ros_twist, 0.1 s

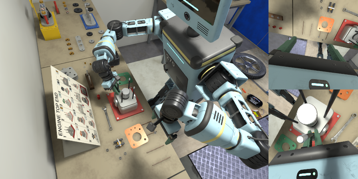R 458 -34 103, -34 34 -88, 70 71 0, 10. L 396 330 289, 0 0 -100, 0 -100 0, 110. Base. Camera 653 505 920, -30 -51 -81, -91 39 8

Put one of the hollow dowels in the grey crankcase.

right_twist: {linear: {x: -0.008, y: 0.009, z: 0.000}, angular: {x: 0.00, y: 0.00, z: 0.00}}
right_gripper: {position: 0.020}
left_twist: {linear: {x: 0.000, y: 0.000, z: 0.000}, angular: {x: 0.00, y: 0.00, z: 0.00}}
left_gripper: {position: 0.110}
cmd_vel: {linear: {x: 0.000, y: 0.000}, angular: {z: 0.00}}
